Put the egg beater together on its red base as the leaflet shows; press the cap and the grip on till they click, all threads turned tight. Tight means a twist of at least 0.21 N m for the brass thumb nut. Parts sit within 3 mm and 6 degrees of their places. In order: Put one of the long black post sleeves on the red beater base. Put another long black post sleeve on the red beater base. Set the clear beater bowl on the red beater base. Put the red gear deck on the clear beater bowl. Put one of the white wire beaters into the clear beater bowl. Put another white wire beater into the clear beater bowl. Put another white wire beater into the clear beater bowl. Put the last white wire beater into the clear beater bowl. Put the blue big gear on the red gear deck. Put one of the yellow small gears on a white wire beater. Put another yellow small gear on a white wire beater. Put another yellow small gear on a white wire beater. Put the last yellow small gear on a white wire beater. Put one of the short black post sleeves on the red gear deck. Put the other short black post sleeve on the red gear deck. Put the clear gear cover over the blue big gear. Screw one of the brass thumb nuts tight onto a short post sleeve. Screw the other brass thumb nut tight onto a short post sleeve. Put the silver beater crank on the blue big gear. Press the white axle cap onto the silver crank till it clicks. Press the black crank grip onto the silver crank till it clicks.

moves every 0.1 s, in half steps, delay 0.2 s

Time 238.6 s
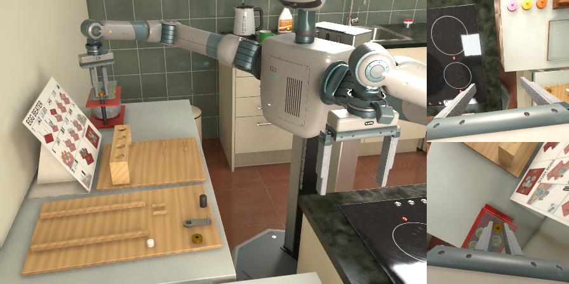C527 R383648650500600500406500466029e453594696 L574621433500600500402500478128e653586436

R502498501499632502500
R504498500499632502500
R504498500499634502500
R504498500499634502500
R504498500500632500500e501494498
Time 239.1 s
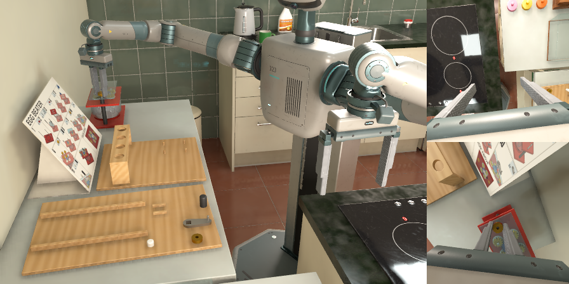C527 R383648650500600500420500560029e453594696 L574621433500600500402500478128e653586436

R504498500498632499500
R504498500498632499500
R504498500500632500500
R504498500500632500500
R504498500500632500500
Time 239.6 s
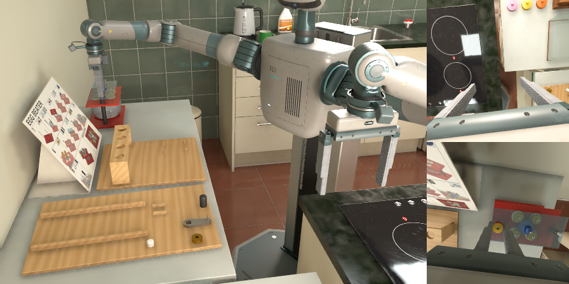C527 R383648650500600500515500599029e453594696 L574621433500600500402500478128e653586436

R504498500498632499500e502498501
R504498500497632501500
R504498500499632502500
R504498500500632500500
R503498499498632499500
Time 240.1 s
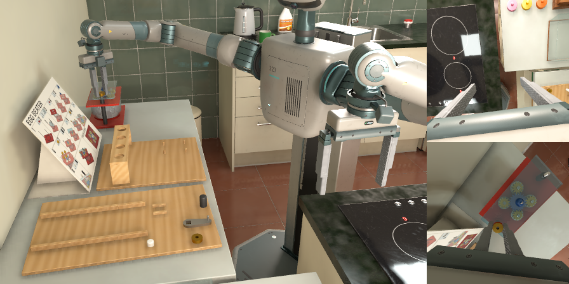C527 R383648650500600500590500543029e453594697 L574621433500600500402500478128e653586436

R503498499498634499490e501492498
R503498499498634499500
R503498499500610500500
R503498499500566500500
hold
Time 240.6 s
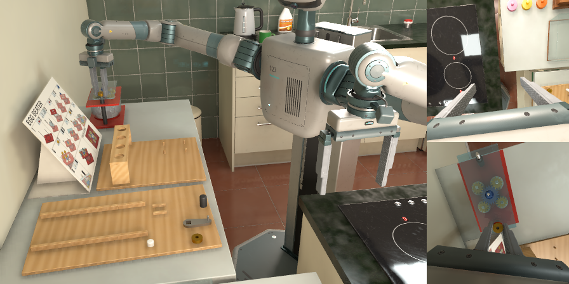C527 R383648650500600500590500457029e453593697 L574621433500600500402500478128e653586436

R503498499500508500500
hold
hold
hold
hold
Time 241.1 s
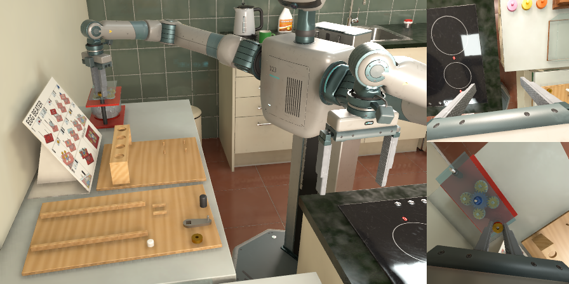C527 R383648650500600500580500440029e453593696 L574621433500600500402500478128e653586436

R503498499500500500510
R503498499500500500508
hold
hold
R504498501499476502500
R502498501500434500500
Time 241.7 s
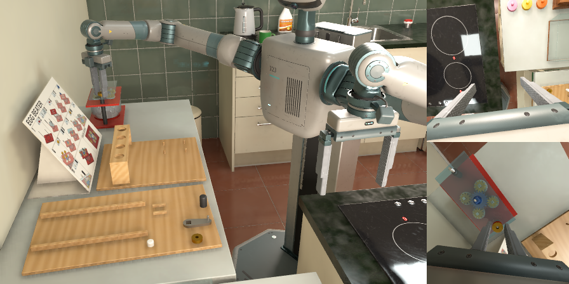C527 R383648649500600500580500440037e453593696 L574621433500600500402500478128e653586436

R502498501500396500500
R502498501500376500500
R502498501500370500500
R502496501500368500500
R504498501500368500500
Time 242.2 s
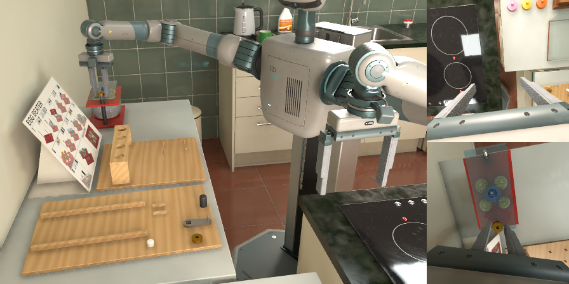C527 R383648649500600499600500505037e453594696 L574621433500600500402500478128e653586436

R502498501500368500500e501494498
R502498501500368500500
R502496501499368502500
R502498501499368502500
R502498501500368500500
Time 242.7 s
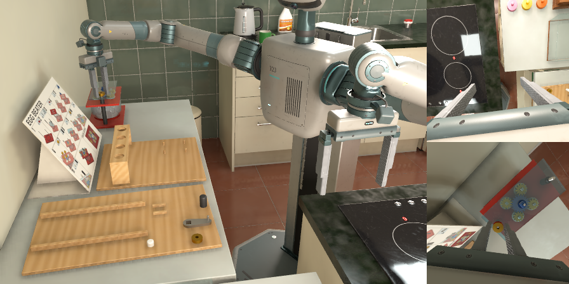C527 R383648649500600500543500590037e453593696 L574621433500600500402500478128e653586436

R502498501502368501500
R502498501502368501500
R502498501500368500500e499496497
R502498501500368500500
R502498501500368500500
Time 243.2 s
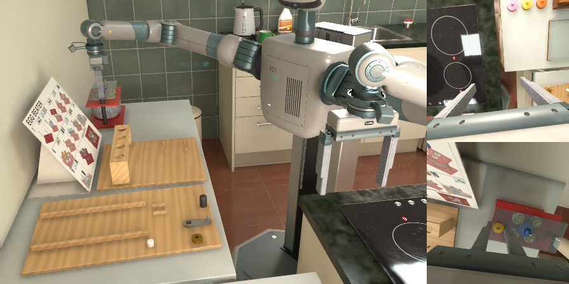C527 R383648649500600500458500591037e453594696 L574621433500600500402500478128e653586436

R504498501500368500500
R504498501500368500500
R502498501500368500500
R502498501500368500500e499494497
R502498501500368500500
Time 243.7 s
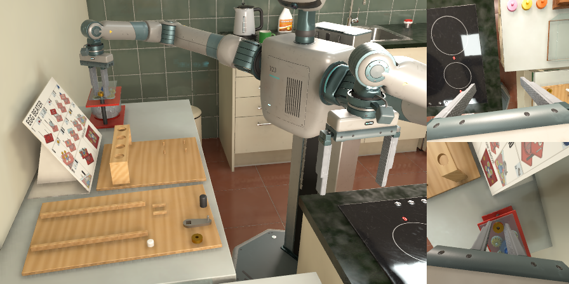C527 R383648650500600500401500515037e453594697 L574621433500600500402500478128e653586436

R502496501500368500500
R502498501500368500500
R502498501502368501500
R502498501502366501500
R502498501502366501500
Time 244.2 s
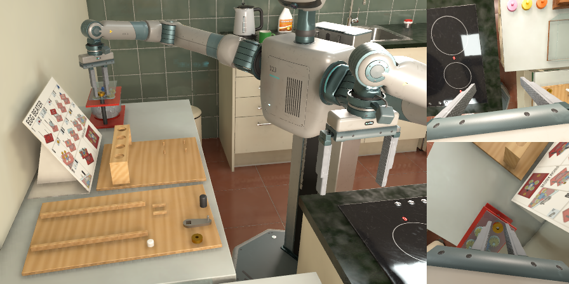C527 R383648650500600500432499427037e453594697 L574621433500600500402500478128e653586436

R502498501500368500500e499496497
R502498501500392500500
R502496501500434500500
R504498501500470500500
hold
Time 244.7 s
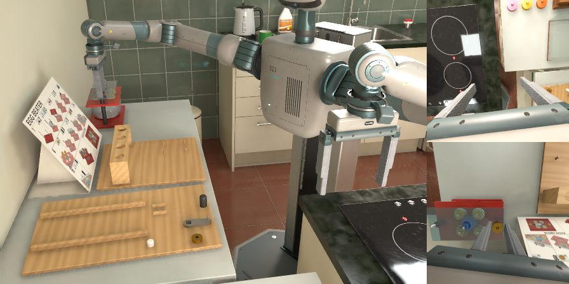C527 R383648650499600500512500401037e453594697 L574621433500600500402500478128e653586436

R502498501
hold
R502498501500500500484
hold
hold
hold
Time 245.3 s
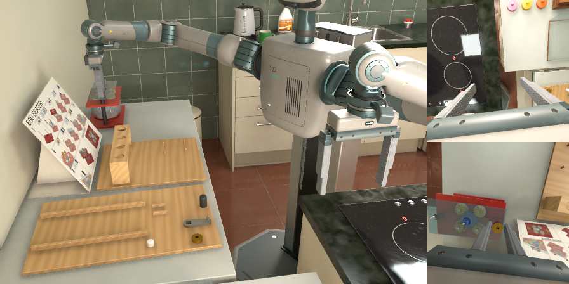C527 R383648650500600499515500401029e453594697 L574621433500600500402500478128e653586436

R503498499500524500500
R503498499500566500500
R503498499500604500500
R503498499500624500500
R502498501500630500500
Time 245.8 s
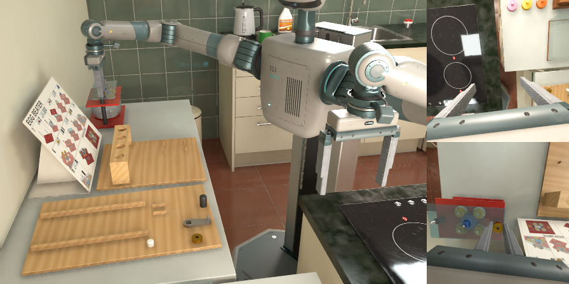C527 R383648650500600500493500400029e453594697 L574621433500600500402500478128e653586436

R502498501500632500500e501494498
R502498501500632500500
R502498501500632500500
R503498499500632500500
R503498499500632500500
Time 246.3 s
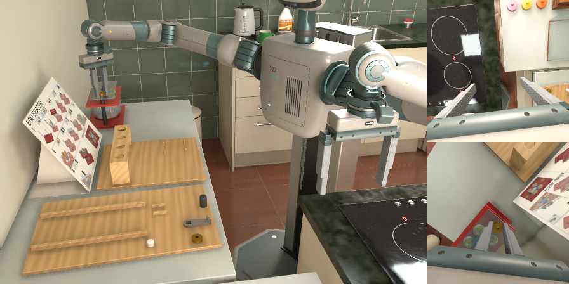C527 R383648650500600500414500449029e453594696 L574621433500600500402500478128e653586436

R503498499500632500500
R503498499499632502500
R504498500499632502500e502496501
R504498500499632502500
R504498500499632502500
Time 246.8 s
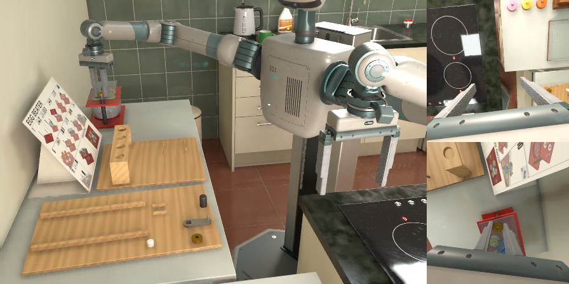C527 R383648650500600500414500551029e453594696 L574621433500600500402500478128e653586436

R504498500498634499500
R504498500498634499500
R504498500500632500500
R504498500500632500500e501492498
R504498500500632500500
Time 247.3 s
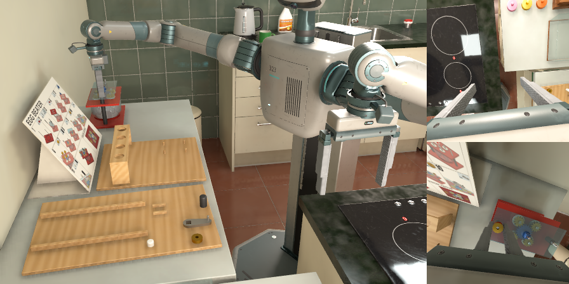C527 R383648650500600500486500599029e453594696 L574621433500600500402500478128e653586436

R504498500500632500500
R504498500497632501500
R504498500497632501500
R504498500499632502500
R503498499500632500500
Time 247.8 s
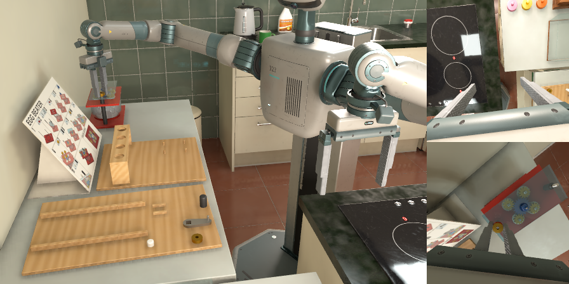C527 R383648650500600500574500567029e453594697 L574621433500600500402500478128e653586436

R503498499498634499500
R503498499498634499500e501492498
R503498499498632499500
R503498499500608500500
R503498499500568500500
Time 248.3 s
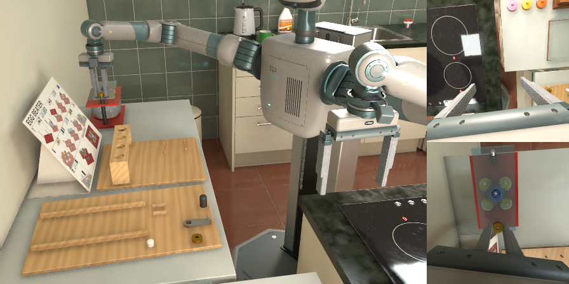C527 R383648650500600500594500466029e453593697 L574621433500600500402500478128e653586436

hold
hold
hold
hold
R503496499500498500510
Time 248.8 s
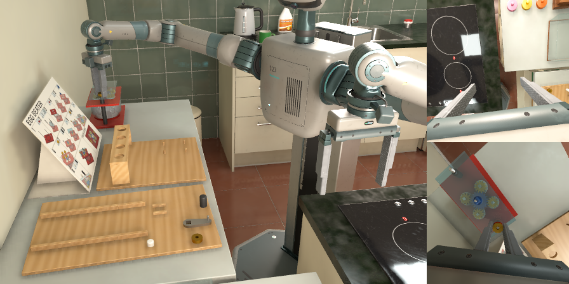C527 R383648650500600500580500440029e453593697 L574621433500600500402500478128e653586436

R503496499500498500508
hold
hold
R504498501500492500500
R504498501500456500500
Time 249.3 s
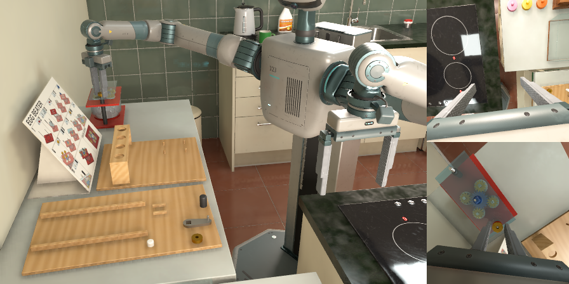C527 R383648649500600500580500440037e453593696 L574621433500600500402500478128e653586436

R502500501500416500500
R502498501500386500500
R502498501500372500500
R502498501500368500500
R501498503500368500500
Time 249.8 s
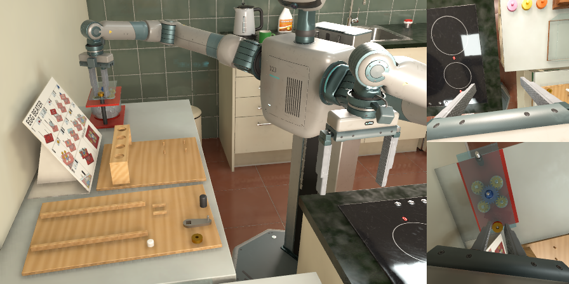C527 R383648649500600500600500504037e453594696 L574621433500600500402500478128e653586436

R501498503500368500500e499496497
R502498501500368500500
R503498499500368500500
R504498500500368500500
R502498501500368500500
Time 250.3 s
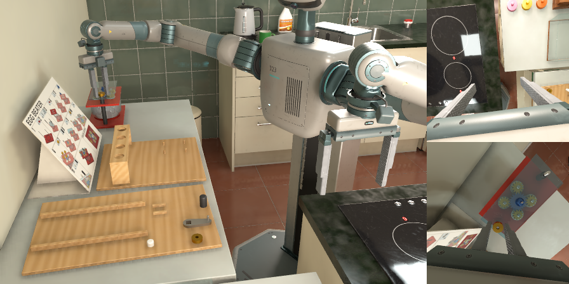C527 R383648650500600500560500580037e453594696 L574621433500600500402500478128e653586436

R502498501499368502500
R502498501499368502500e502496501
R502498501500368500500
R502496501500368500500
R502498501500368500500
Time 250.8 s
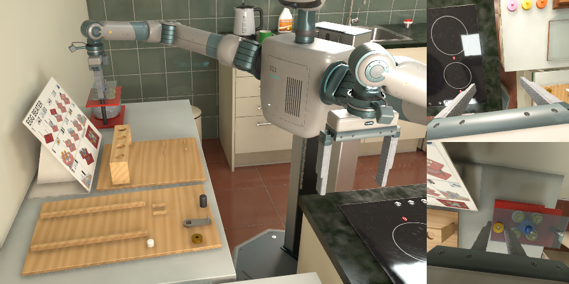C527 R383648649500600500467500594037e453594697 L574621433500600500402500478128e653586436

R502498501500366500500
R504498501500366500500
R502496501500368500500
R502498501500368500500e501492498
R502498501500368500500
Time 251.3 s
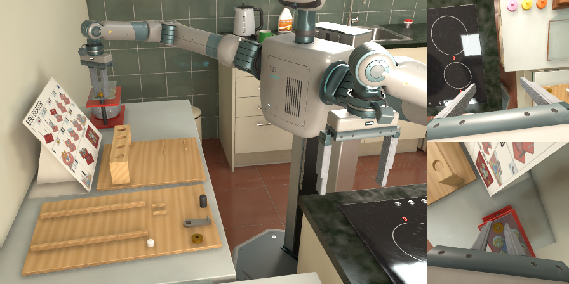C527 R383648649500600500403500525037e453594696 L574621433500600500402500478128e653586436

R502498501500368500500
R502498501502368501500
R502498501502368501500
R502498501500368500500
R504498501500368500500
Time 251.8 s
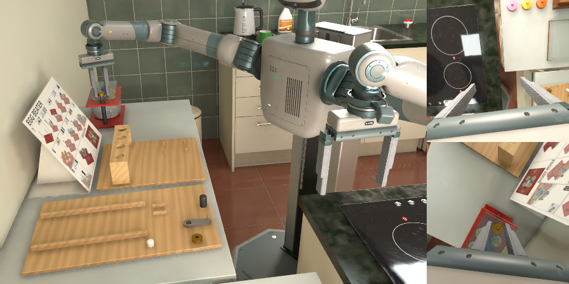C527 R383648649499600500432500426037e453594696 L574621433500600500402500478128e653586436

R502498501500368500500
R502498501500374500500
R502498501500410500500
hold
hold
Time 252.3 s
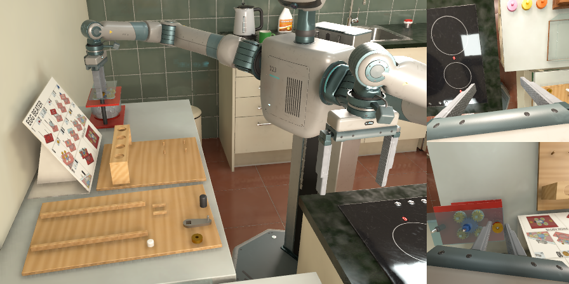C527 R383648650500600499507499400037e453595697 L574621433500600500402500478128e653586436

hold
hold
R502498501500500500484
hold
hold
hold
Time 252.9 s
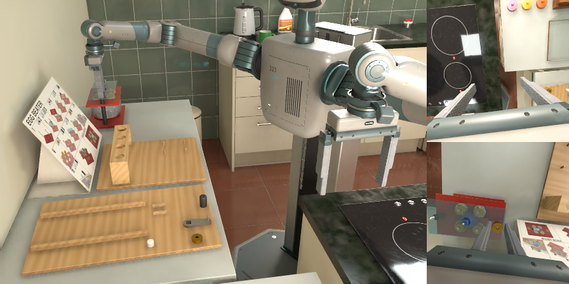C527 R383648650500600500514500401029e453595697 L574621433500600500402500478128e653586436

R503498499500508500500
R503498499500544500500e501492498
R503498499500586500500
R503498499500616500500
R503498499500628500500
R503498499500630500500
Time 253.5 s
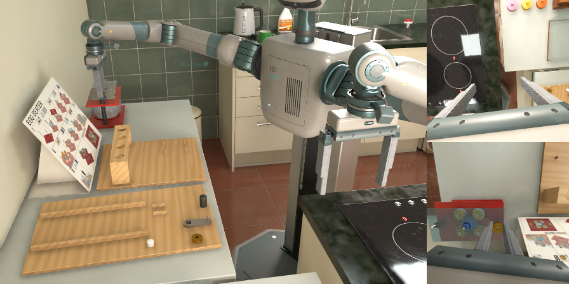C527 R383648650500600500484500401029e453594697 L574621433500600500402500478128e653586436

R502498501500632500500
R502498501500632500500
R503498499500632500500e501494498
R503498499500632500500
R503498499499632502500
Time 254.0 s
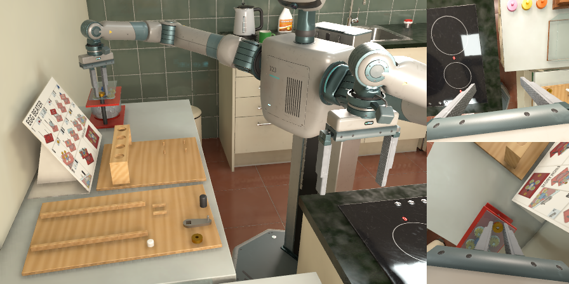C527 R383648650500600500410500457029e453594696 L574621433500600500402500478128e653586436

R503498499499632502500
R503498499499632502500
R504498500499634502500
R504498500499634502500e502496501
R504498500500632500500
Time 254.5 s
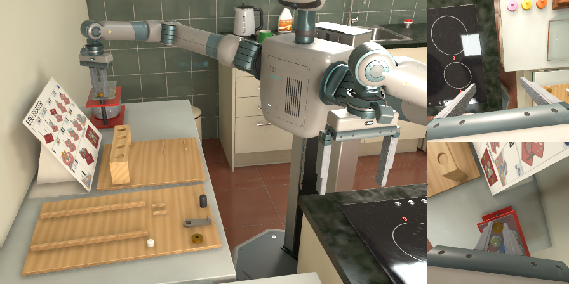C527 R383648650500600500420500560029e453594696 L574621433500600500402500478128e653586436

R504498500500632500500
R504498500498632499500
R504498500498632499500
R504498500500632500500
R504498500500632500500
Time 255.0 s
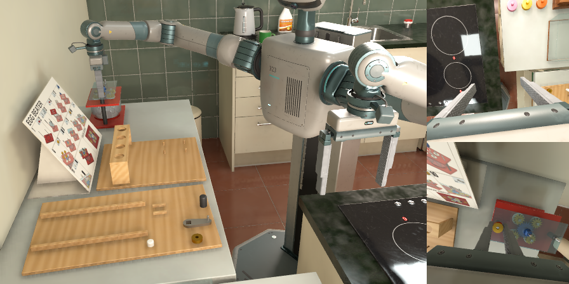C527 R383648650500600500495500600029e453594696 L574621433500600500402500478128e653586436

R503498499500632500500e501494498
R503498499500632500490
R503498499499634502500
R503498499499634502500
R503498499499632502500
